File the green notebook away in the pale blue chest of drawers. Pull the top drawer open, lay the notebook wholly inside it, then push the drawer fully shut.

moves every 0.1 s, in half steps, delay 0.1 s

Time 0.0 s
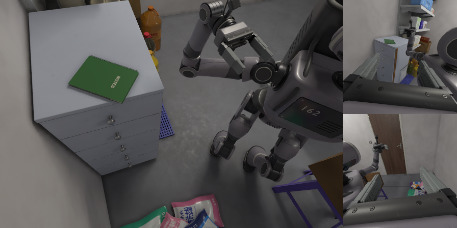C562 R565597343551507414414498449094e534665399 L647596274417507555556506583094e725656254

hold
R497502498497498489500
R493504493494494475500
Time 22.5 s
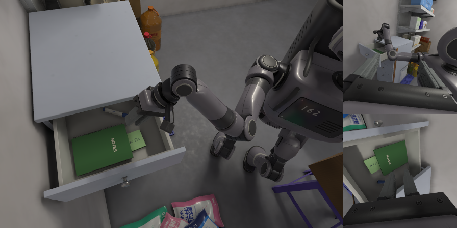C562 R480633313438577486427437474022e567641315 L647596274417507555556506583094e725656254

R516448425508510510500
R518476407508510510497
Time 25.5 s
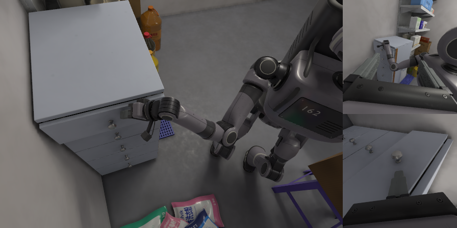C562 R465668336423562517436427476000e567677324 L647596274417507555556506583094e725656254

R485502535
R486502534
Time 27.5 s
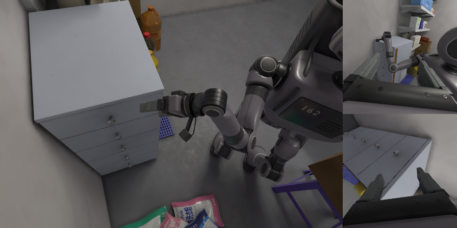C562 R493641327424562519435428476080e578665313 L647596274417507555556506583094e725656254

hold
hold
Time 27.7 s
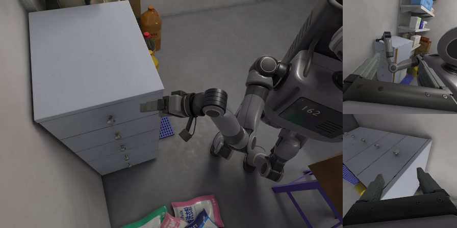C562 R493641327424562519435428476080e579665313 L647596274417507555556506583094e725656254

hold
hold
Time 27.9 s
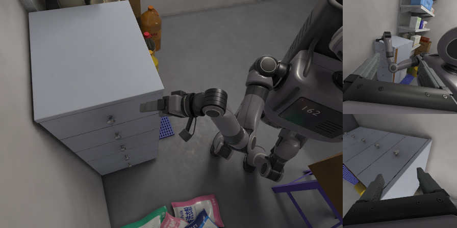C562 R493641327424562519435428476080e579665313 L647596274417507555556506583094e725656254

hold
hold
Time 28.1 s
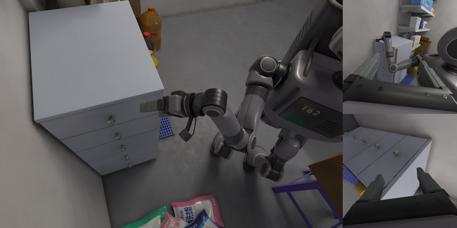C562 R493641327424562519435428476080e578665313 L647596274417507555556506583094e725656254

done
